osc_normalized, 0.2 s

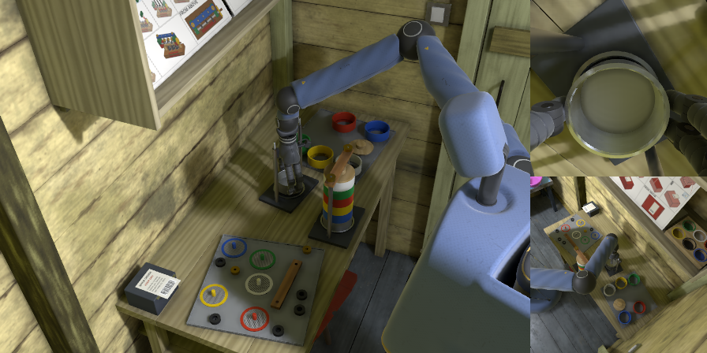R 827 -204 61, 1 0 -100, -89 46 -1, 90, tips 0 -59 176, 15 54 178, -15 53 178. Base. Camera -272 932 1432, 56 -52 -65, -71 -70 -5

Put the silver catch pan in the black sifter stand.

[0.008, -0.004, -0.022, 0.000, 0.000, 0.000, 0.00, 0.000, 0.000, 0.000, 0.000, 0.000, 0.000, 0.000, 0.000, 0.000, 0.000, 0.000, 0.000]
